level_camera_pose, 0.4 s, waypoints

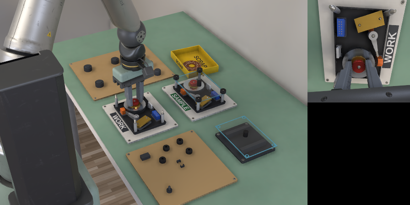R -70 812 1094, 0 100 0, -81 0 -58, 25. Base. Camera 1657, -1 60 80, 100 2 0
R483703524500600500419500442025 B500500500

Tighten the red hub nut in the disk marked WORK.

R483703523500600499404500528016
